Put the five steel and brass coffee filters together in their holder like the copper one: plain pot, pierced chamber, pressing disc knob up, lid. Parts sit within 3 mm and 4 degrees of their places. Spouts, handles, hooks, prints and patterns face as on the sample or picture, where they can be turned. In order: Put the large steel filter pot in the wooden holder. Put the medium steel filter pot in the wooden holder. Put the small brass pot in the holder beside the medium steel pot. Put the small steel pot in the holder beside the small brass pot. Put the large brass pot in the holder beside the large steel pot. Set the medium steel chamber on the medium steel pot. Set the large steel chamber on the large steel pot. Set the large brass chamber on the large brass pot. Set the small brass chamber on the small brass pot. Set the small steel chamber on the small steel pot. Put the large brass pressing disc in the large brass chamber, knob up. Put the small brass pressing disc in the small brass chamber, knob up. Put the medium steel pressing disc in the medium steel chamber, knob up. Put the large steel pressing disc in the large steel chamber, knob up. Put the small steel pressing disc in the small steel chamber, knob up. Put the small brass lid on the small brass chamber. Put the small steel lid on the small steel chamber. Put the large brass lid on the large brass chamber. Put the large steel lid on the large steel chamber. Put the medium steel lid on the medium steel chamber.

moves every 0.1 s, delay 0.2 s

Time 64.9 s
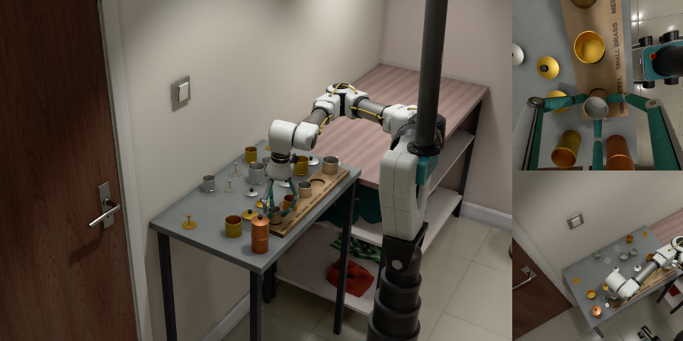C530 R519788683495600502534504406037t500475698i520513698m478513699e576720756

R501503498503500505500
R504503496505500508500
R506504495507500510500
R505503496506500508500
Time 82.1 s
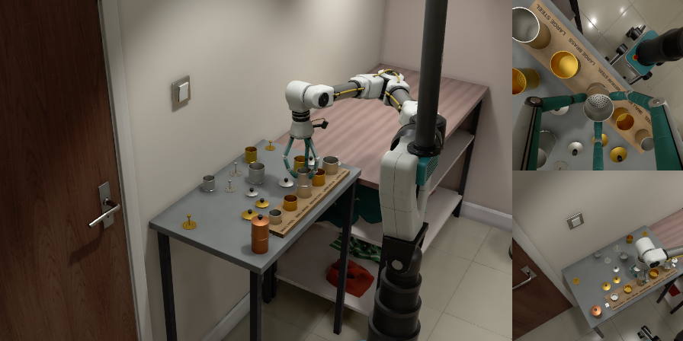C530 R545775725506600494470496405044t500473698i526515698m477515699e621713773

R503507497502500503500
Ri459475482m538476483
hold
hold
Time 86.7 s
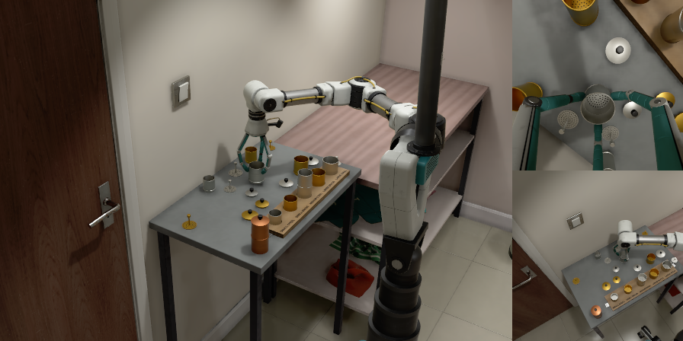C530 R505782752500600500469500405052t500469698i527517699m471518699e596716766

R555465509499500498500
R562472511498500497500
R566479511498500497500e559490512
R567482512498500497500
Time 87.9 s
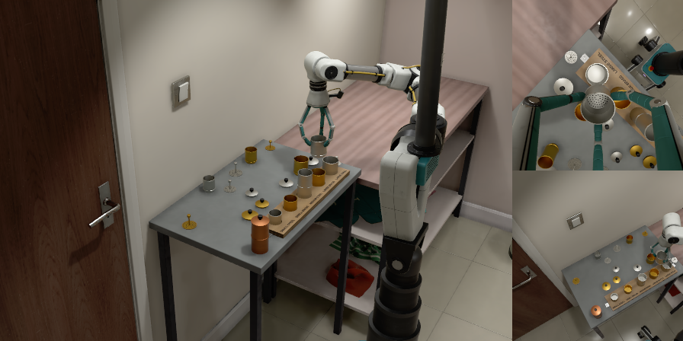C530 R565764764507600495469498405052t500469698i527517699m471518699e650709771

hold
R504504499
hold
hold
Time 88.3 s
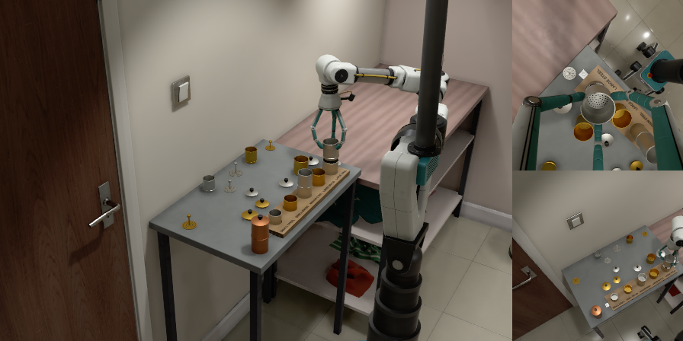C530 R571768765508600494469497405052t500469698i527517699m471518699e656710770

hold
R500499499
R500501499
R501503499
R501505499
R501506499499500501500
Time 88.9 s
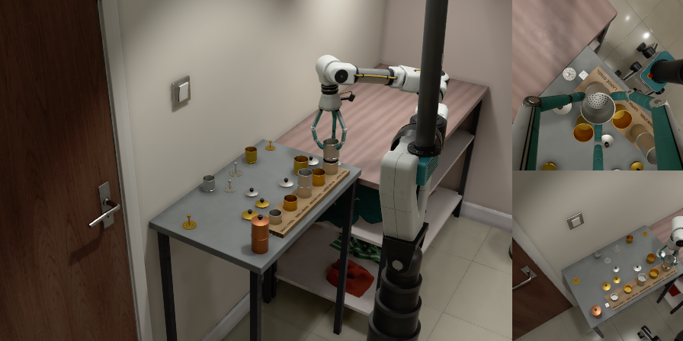C530 R572768765508599494469497405052t500469698i527517699m471518699e656710770

R500505499
R498504500
R499503499501500502500t500522494i469482489m532478488
R501503497504500505500
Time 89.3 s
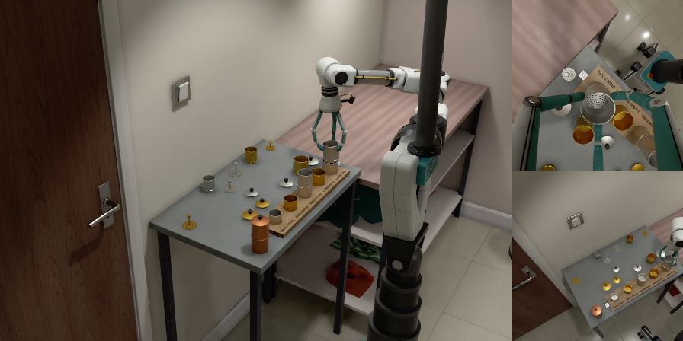C530 R572770765508600494469496405052t500469698i527517699m471518699e657711770

R504504496505500506500
R504506496504500506500t500524494i468482489m533478488
R504507497503500505500t500525494i466481488m534478487
R502508497
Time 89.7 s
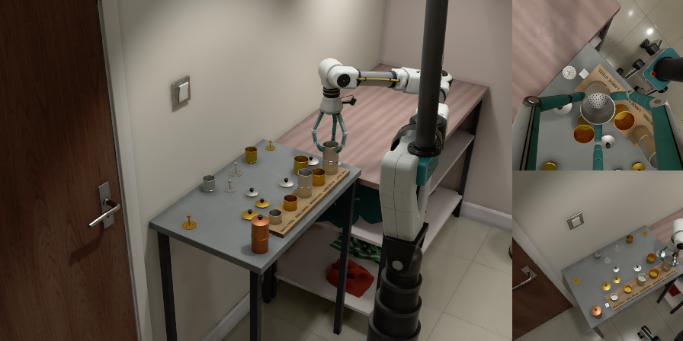C530 R572771765503600497469498405052t500468698i527517699m471517699e661711769

hold
R501505498
hold
hold
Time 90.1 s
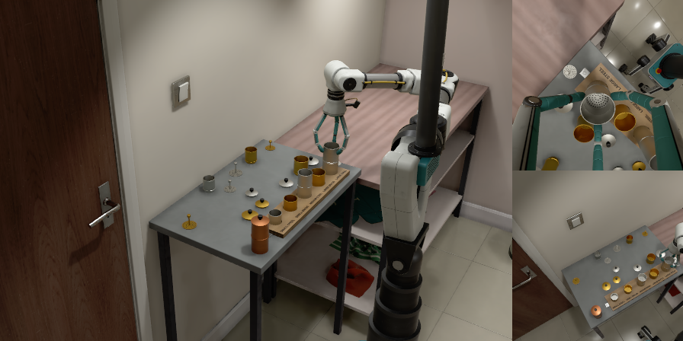C530 R572772765499600499470499405052t500468698i527517698m471517699e664711768

R501503498t500520495i473485491m527482491
R501502498t500508499i490494498m511493498
R501500498t500499500i501500500m500500501
R501497499t500499500i501501500m499501500
R500486499t500499500i501501500m499501500
R497474499t500498500i502501500m499500499
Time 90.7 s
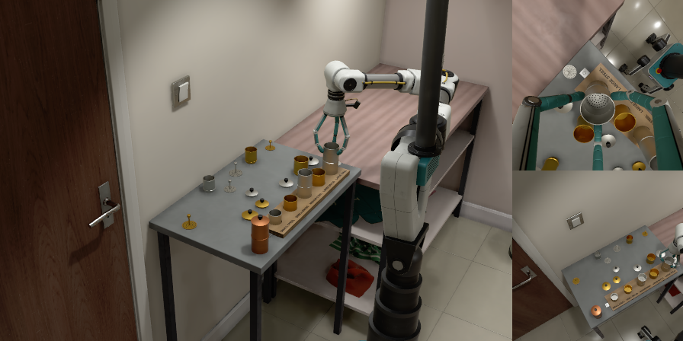C530 R572772765499600499470499405056t500466699i529518699m469519700e664711768

R482467500t500495500i505502500m497501499e480493507
R465469502501500500500t500489501i511506501m491504500e463493511
R448485504t500488501i512506501m490506501e448497514
R440503504t500491500e442501512
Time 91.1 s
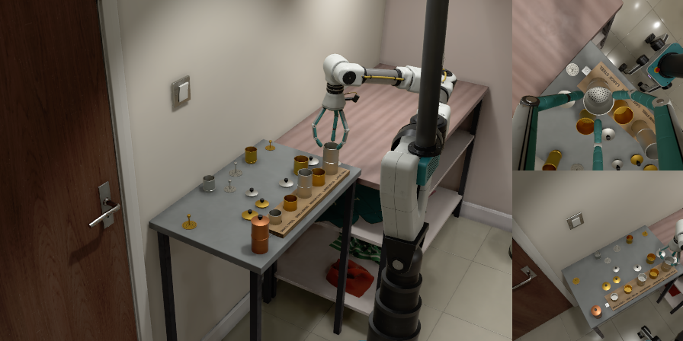C530 R568764765499600499469499405067t500461699i534520699m465520699e658709769

R443525504501500499500i503501500m497502500
R453537504t500498500
R470544501
R485541501
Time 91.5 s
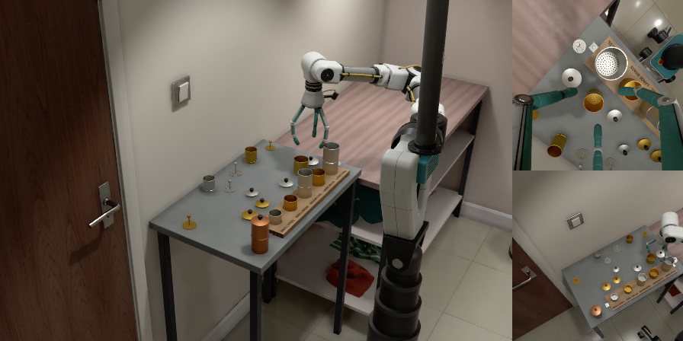C530 R549769767501600499469500405084t500452699i542524700m458525700e639710773

R495527499
hold
R501503498
hold
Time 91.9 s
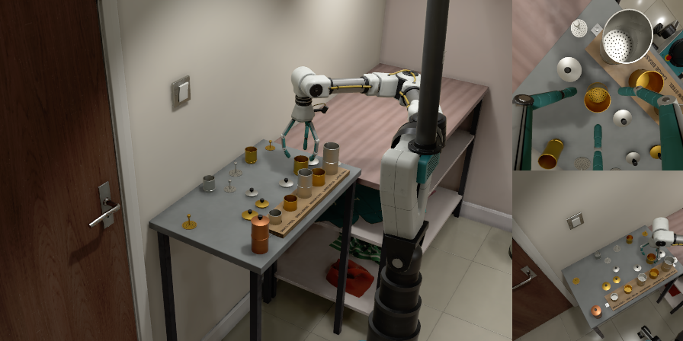C530 R545779768501600500470500405085t500451699i542524700m458525700e636714773

hold
hold
R500512499t500506500i495497500m505497500
R500523499t500511500i490494500m509494500
R501525499t500512500i490494500m510494500
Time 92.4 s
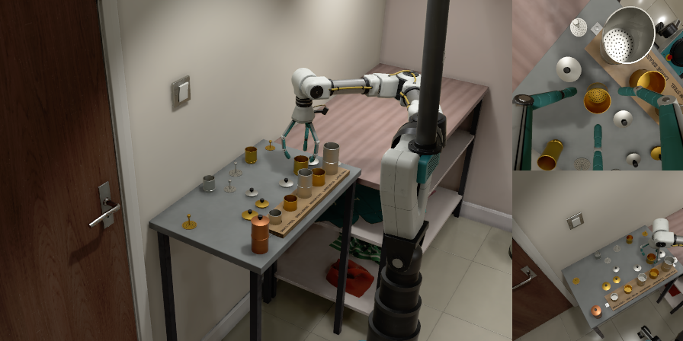C530 R545780768500600500470500405084t500451699i542524700m458525700e637714773

R500517499t500512500i490494500m510494500
Rt500504499i495497499m505497499
Rt500517496i479488494m521488494
Rt500504500i497498500m503498500
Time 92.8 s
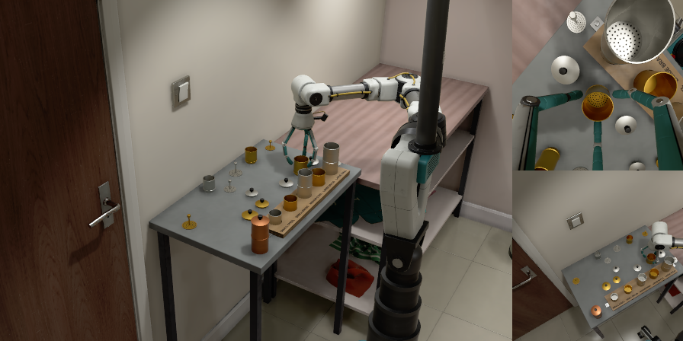C530 R545787768500600500470500405056t500466700i530517700m470517700e637717773

Rt500510498i487492497m513492497
Rt500525493i469482489m531482489
Rt500538486i453472478m547472478
Rt500535488i455474480m544474480
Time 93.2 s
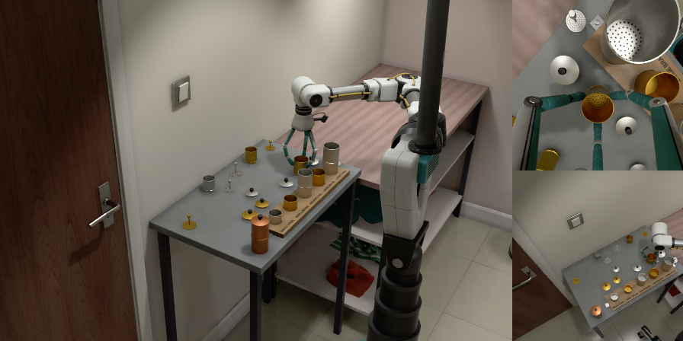C530 R545788768500600500470500405049t500469699i527516699m473516699e637717773

Rt500532490i458474481m542475482
R501492498t500529491i461475483m539477484
R501481498t500528491i463475484m538478484
R502465495500499500500t500527492i463476485m537478485
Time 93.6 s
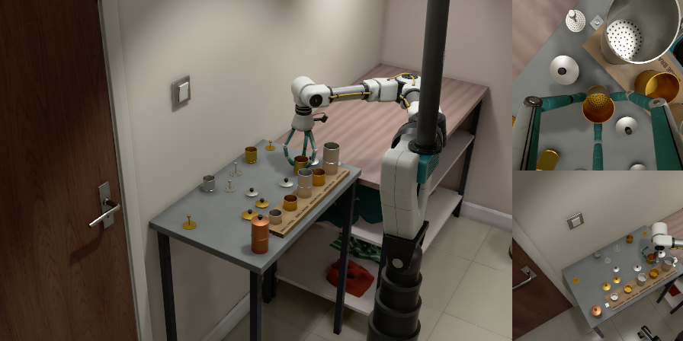C530 R545787768500600500470500405048t500471698i526517699m474516699e637717773

R505451490500498499500
R510447479499497498500i462476484
R518451466497495496500
R524463454496493495500i463476484
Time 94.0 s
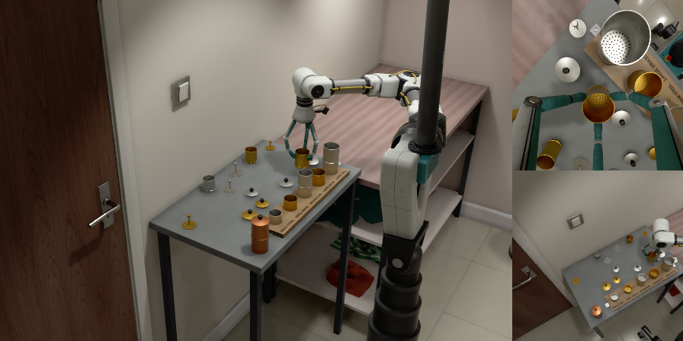C530 R547775765501600500471500404048t500471698i526517699m474516699e637713773

R529476447495491494500e508490500
R526492451496492494500e508493500
R519509464496494495500
R511516479
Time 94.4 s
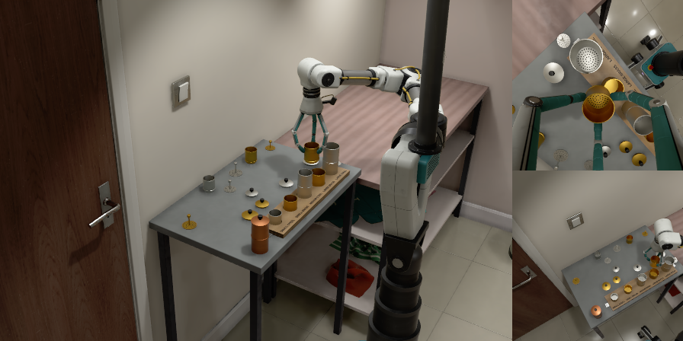C530 R555765750506600496479497402048t500471698i526516699m474516699e638710773

R505514490
R502506496
hold
hold
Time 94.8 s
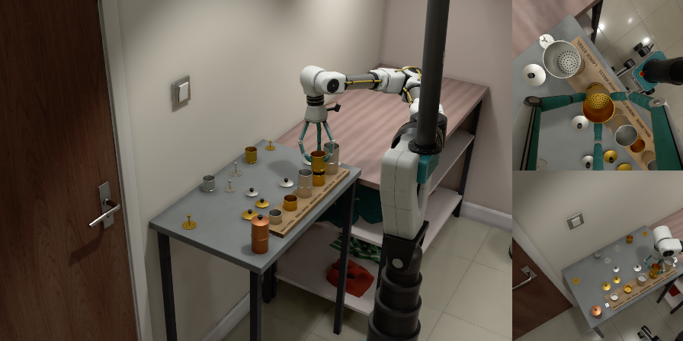C530 R558770745509599494482495402048t500471698i526516699m474516699e639710773

R500499499
R500501499
R500503499
R500505499
R500506500499500500500m537479485
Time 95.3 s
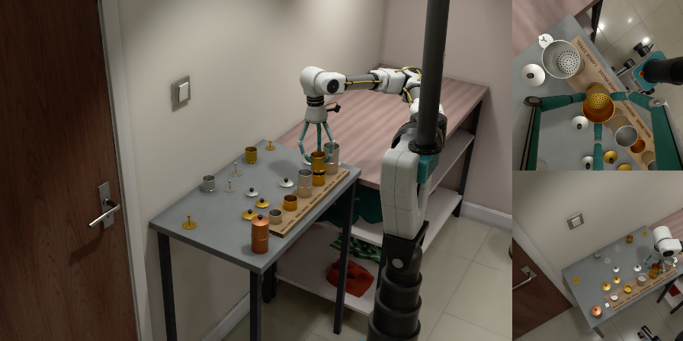C530 R558771745509599494482495402048t500471698i526516699m474516699e639711773

R499506500
R498504501
R499503499502500503500
R502502497504500506500
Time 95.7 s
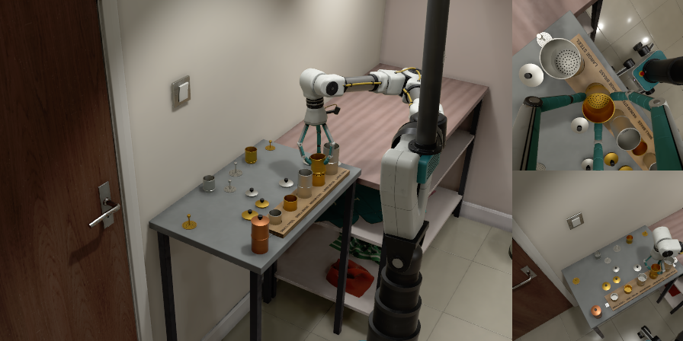C530 R558773745509599493482494402048t500471698i527516699m474517699e639711773

R505503496505500507500
R505504496504500506500
R504506496503500505500
R503506497
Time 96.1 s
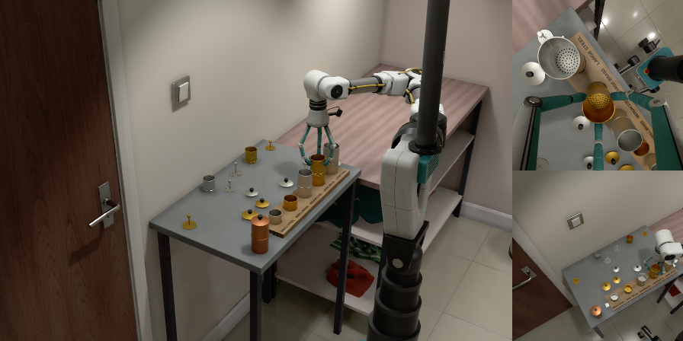C530 R558774745503600497482497402048t500471698i527516699m474517699e643712772

R502504497501500502500
Ri461476483m537478485
hold
Rt500528492i460475483m538478484
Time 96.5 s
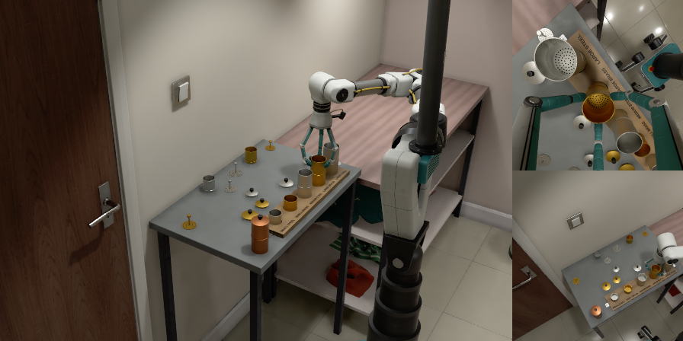C530 R559774745500600499482499402048t500470698i527516699m474516698e646712772

hold
Rt500522494i469481488m530483489
R501502499t500507499i489493498m510494498
R501501499t500499500i501500500m499500500
R501500499t500499500i501501500m499501500
R501497498t500498500i501501500m499501500
R501486498t500498500i501501500m499501500
R499474499t500494500i505502500m495502500
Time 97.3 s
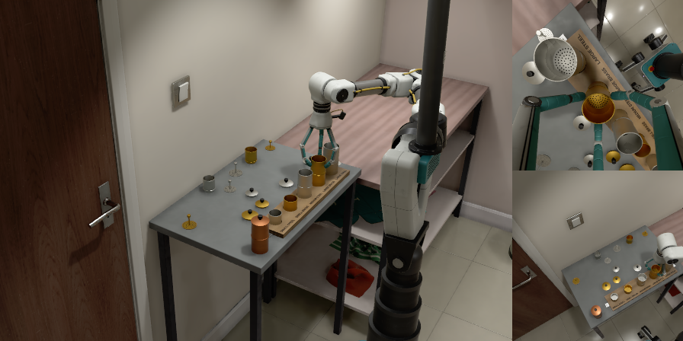C530 R559775745500600498482498402053t500468698i529518699m472518699e646712772

R492465505t500489501i510505501m489505501
R482463512501500501500t500490501
R468474523
R457489530502500502500m498500500
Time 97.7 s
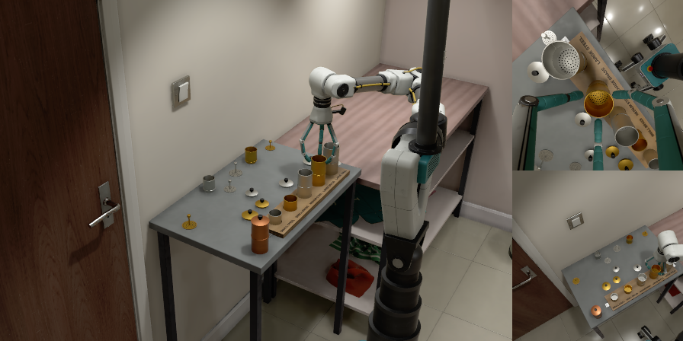C530 R558767746500600499482498402069t500459699i536521700m465521699e643710772

R450503536502500502500e464503502
R448510538503500502500e464505501
R448513538503500503500e465505500
R448514537
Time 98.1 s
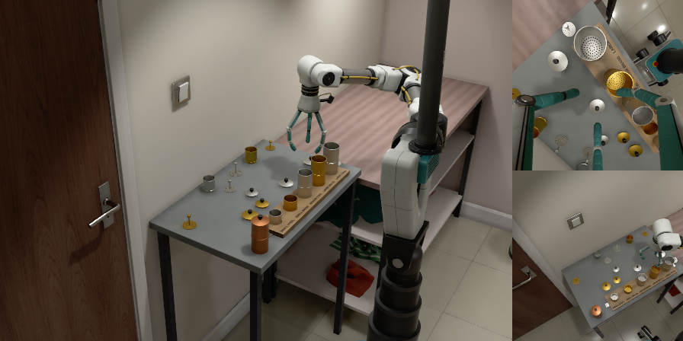C530 R544764756498600500482499402076t500456699i539523700m461522700e631710773

R448516538503500503500
R448517538503500503500
R449518537503500503500
R450518537503500503500
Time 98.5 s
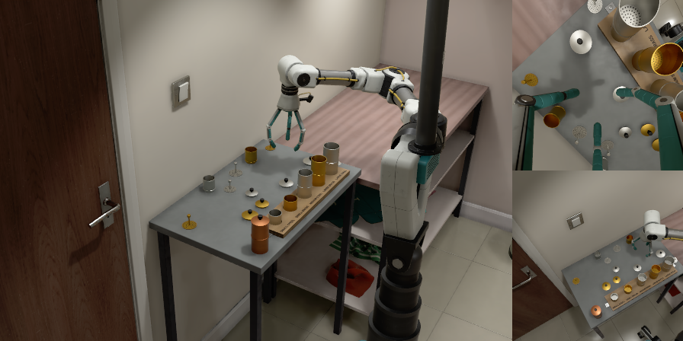C530 R526769769496600502482501402076t500456699i539523700m461522700e617712772

R450518536503500503500
R453518535503500503500e457504488
R460517529503500503500
R470516522
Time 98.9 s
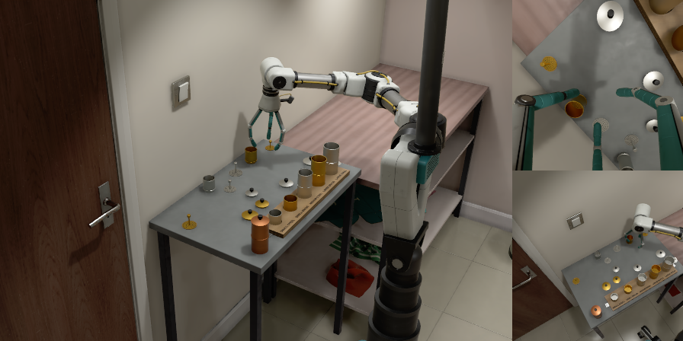C530 R509775782494600504482502402076t500456699i539523700m461522700e603715769

R483511512
R492506505
hold
hold
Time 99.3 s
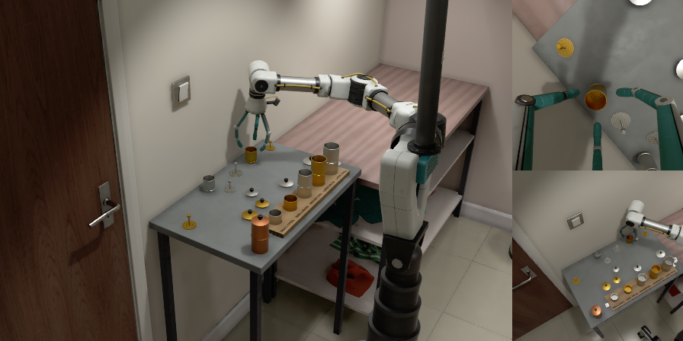C530 R499781789492600505482504402076t500456699i539523700m461522700e595716766

hold
hold
R501513498t500505501i495497500m505497500
R501525498t500511501i490494500m510495500
